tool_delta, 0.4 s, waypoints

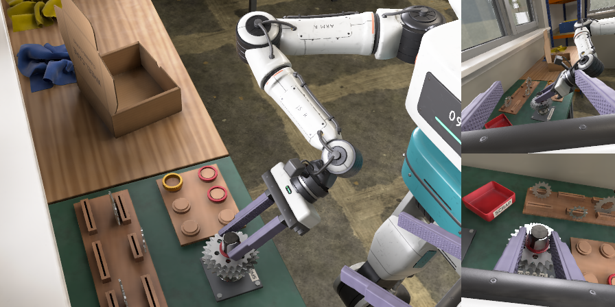R 2 996 709, -76 59 -28, -35 0 94, 41. L 213 770 539, -71 14 69, 70 4 71, 128. Camera 1099, 0 73 69, 100 0 0

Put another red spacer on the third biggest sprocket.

R503500498500500500511 L500500500
